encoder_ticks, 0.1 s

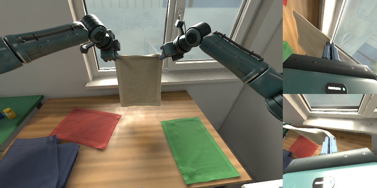R joints 86 28 -64 73 66 -59 -166, 701 -103 1167, 71 39 -59, 49 -87 1, 3. L joints 104 27 -92 73 69 -59 -36, 700 120 1172, 75 -13 -65, 66 7 75, 3. Torso joints 419. Base. Head 0 35. Camera 117 0 1363, 81 0 -58, 0 -100 0
3024,2364,1320,2880,2800,1377,162,3,3232,2352,1001,2880,2828,1376,1642,3,419,0,0,2048,2047,2452

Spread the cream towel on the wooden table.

2995,2369,1311,2889,2776,1402,176,0,3205,2357,994,2890,2801,1397,1662,5,419,0,0,2048,2047,2452
